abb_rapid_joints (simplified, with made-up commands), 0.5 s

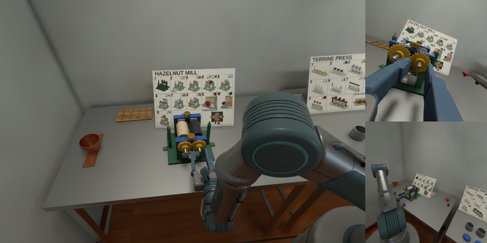R joints -69 56 122 -110 88 -6, 431 380 113, 100 -3 -2, -3 -100 7, 36. Torso joints 192. Base. Camera -33 505 713, 74 -6 -67, -10 -99 -2
MoveAbsJ [-68.5,56.1,121.7,-109.7,88.2,-5.9], v10, fine, tool0;
g_MoveTo 35.5;
Set_torso [192.2];
Set_base [0.0,0.0,0.0];

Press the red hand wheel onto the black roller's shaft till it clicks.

MoveAbsJ [-61.1,39.9,127.5,-105.4,75.2,-7.2], v200, fine, tool0;
Set_base [-0.1,-0.2,0.0];
